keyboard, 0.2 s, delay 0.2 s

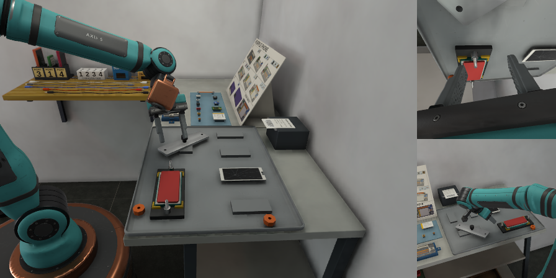R -93 381 692, 23 82 -53, 92 0 40, 60. Camera 473, 1 49 87, 100 -3 0

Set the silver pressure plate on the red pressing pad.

> d1 f4 w33 i1 q7
